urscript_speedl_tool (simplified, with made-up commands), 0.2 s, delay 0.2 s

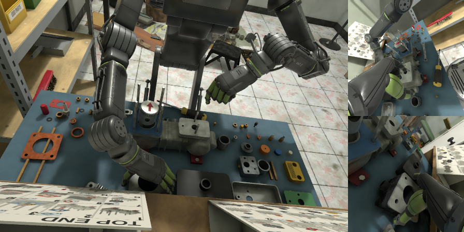R 36 603 271, 2 98 -21, 100 0 7, 96, tips 15 -18 120, 21 112 120, 4 104 125, -12 103 121, -28 102 104. L 234 480 518, 0 100 1, 95 0 30, 39, tips 15 -10 124, 15 -84 125, 7 -43 74, -10 -40 66, -21 -39 60. Base. Camera 662, 13 74 66, 98 -18 0

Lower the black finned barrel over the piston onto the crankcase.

right: speedl(in_tool([0.000, 0.000, 0.000, 0.00, 0.00, 0.00]), a=5)
right: rq_move(34)
right: set_thumb([0.010, 0.096, -0.040])
right: set_index([-0.001, -0.062, -0.004])
right: set_middle([0.000, -0.048, -0.004])
right: set_ring([0.000, -0.058, 0.007])
right: set_little([0.005, -0.024, 0.008])
left: speedl(in_tool([0.000, 0.000, 0.000, 0.00, 0.00, 0.00]), a=5)
left: rq_move(151)
left: set_thumb([0.000, 0.000, 0.000])
left: set_index([0.000, 0.000, 0.000])
left: set_middle([0.000, 0.000, 0.000])
left: set_ring([0.000, 0.000, 0.000])
left: set_little([0.000, 0.000, 0.000])
set_base([0.000, 0.000, 0.00])
